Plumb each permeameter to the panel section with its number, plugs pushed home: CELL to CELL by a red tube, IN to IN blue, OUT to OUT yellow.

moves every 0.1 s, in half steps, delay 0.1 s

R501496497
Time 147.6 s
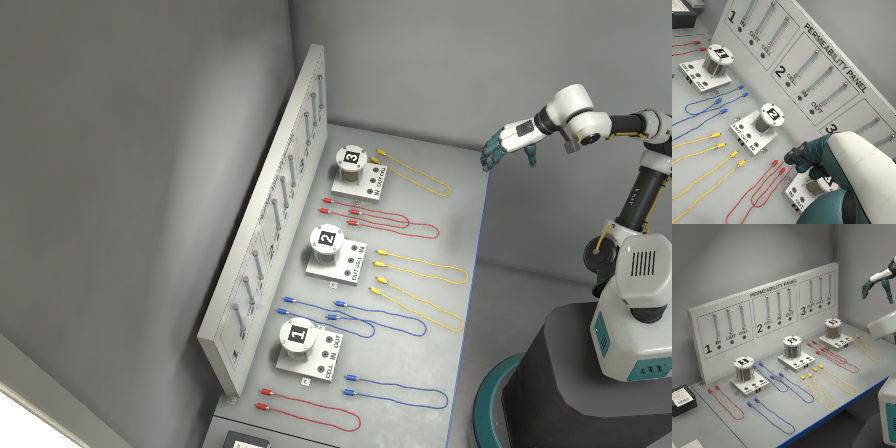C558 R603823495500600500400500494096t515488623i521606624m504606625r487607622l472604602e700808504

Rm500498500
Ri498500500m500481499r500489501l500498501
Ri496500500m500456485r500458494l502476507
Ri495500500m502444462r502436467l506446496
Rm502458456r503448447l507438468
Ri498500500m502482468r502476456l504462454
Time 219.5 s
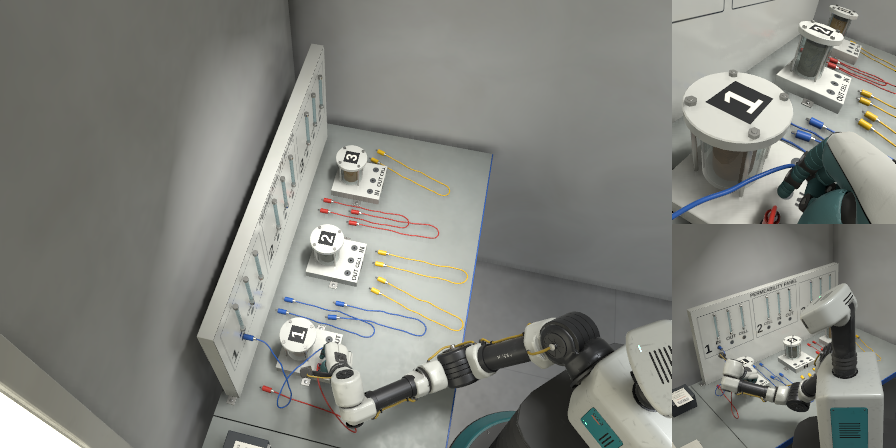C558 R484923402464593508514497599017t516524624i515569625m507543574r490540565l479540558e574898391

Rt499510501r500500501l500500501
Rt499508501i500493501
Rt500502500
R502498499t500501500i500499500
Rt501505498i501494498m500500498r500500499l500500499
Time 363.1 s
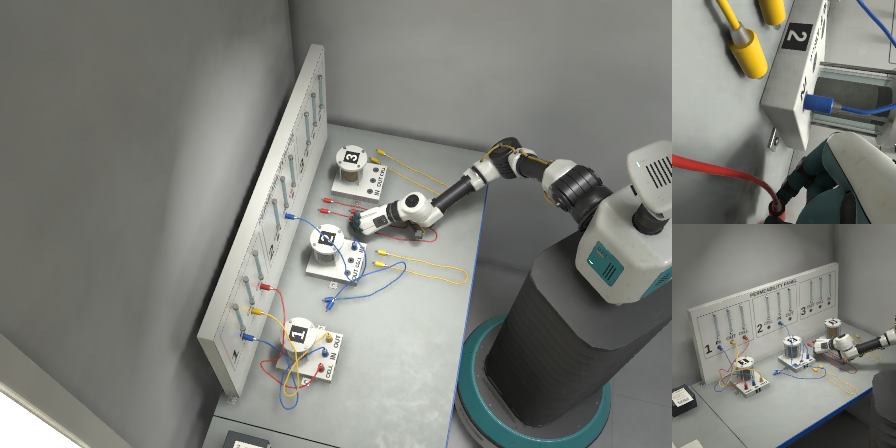C558 R509934524442558557430500429002t516535623i516560625m507545562r490543555l478542551e623880543

R501476497
R505460496496504502500
R509450491491512504500
R515446484484524508500
R519448475474534510500
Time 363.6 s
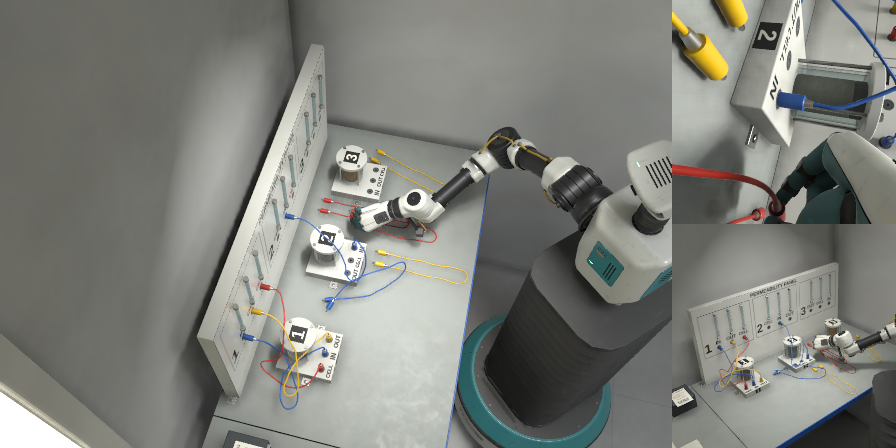C558 R510927523444559558426496432002t516535623i516560625m507545562r490543555l478542551e621873547

R524454471467542514500t500512496i502486495
R522458467463546516500t500510497i502488496
R520462468461548516500t500511496i502486495
R518466469461548516500t501514495i503483494
R517468470462548518500t500510497i502488496
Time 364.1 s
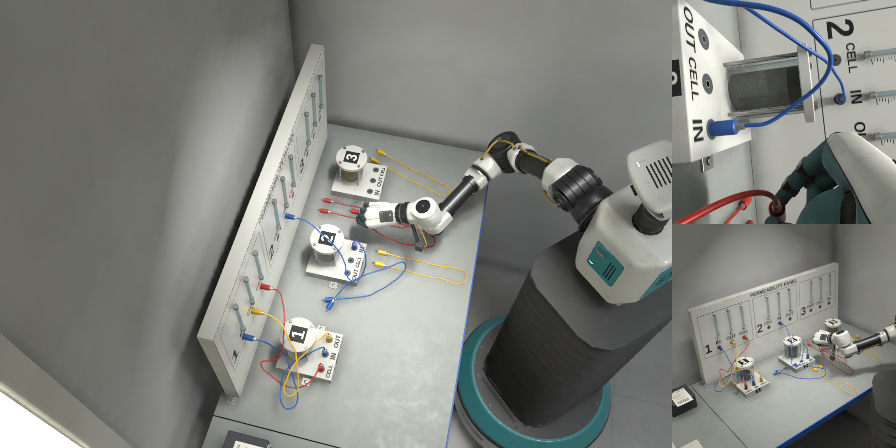C558 R515918517457570557410472467002t515535623i516560625m507545562r490543555l478542551e621876546

R515472471462548518500
R513472472460546519500
R511474472459546520500t501511497
R509474473461546521500
R508478474461546521500
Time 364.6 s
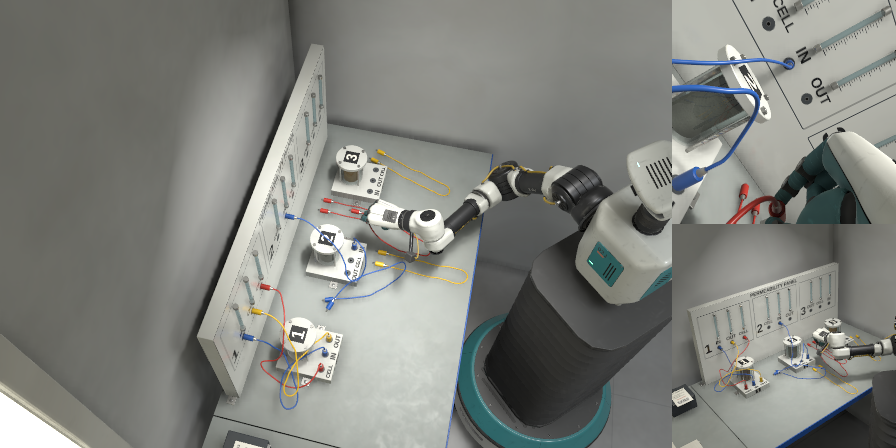C558 R519912510465582546412455515002t515535624i516560625m507545562r490543555l478542551e623892532

R507480472461546521500
R505484473461546521500
R503486474461546521500
R501488475462546523500
R499490476462546523500
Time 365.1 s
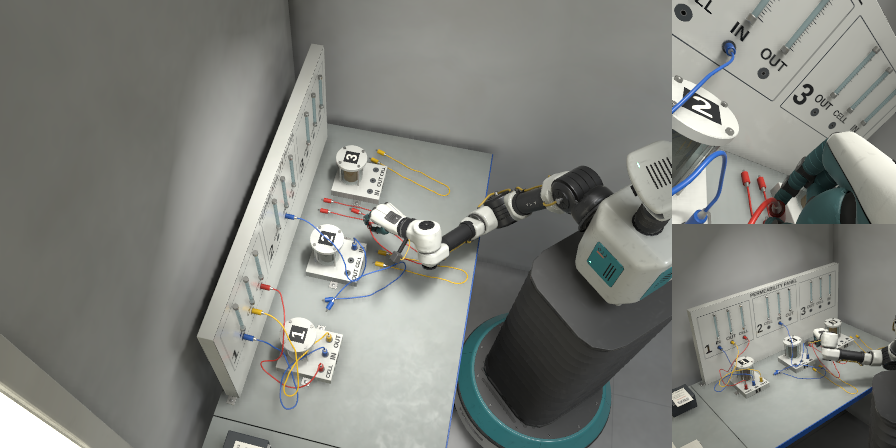C558 R520909503465588531435453560002t515535624i516560625m507545562r490543555l478542551e619902514

R498492477462548523500
R493496477464548522500
R491498476464548522500
R488502475464548522500
R488502475464548522500
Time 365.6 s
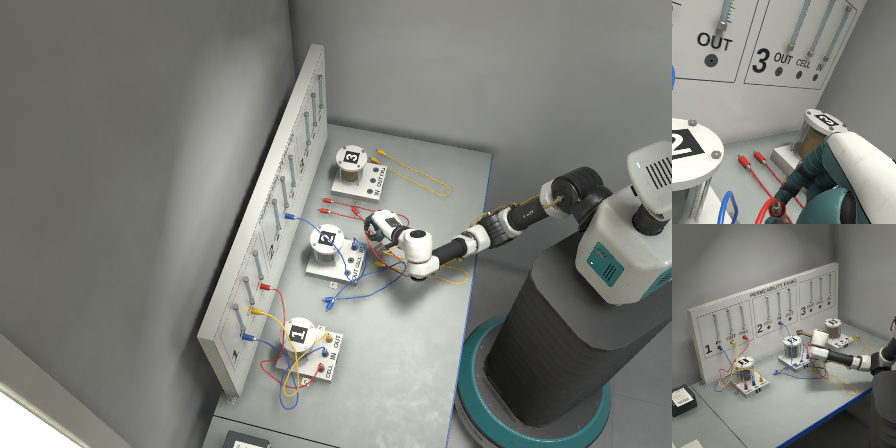C558 R518908497458589518473469591002t515535624i516560625m507545562r490543555l478542551e613905498

R483506475466550521500
R482510476467550520500
R477514475467552520500
R474518475469552519500
R471524476471550518500
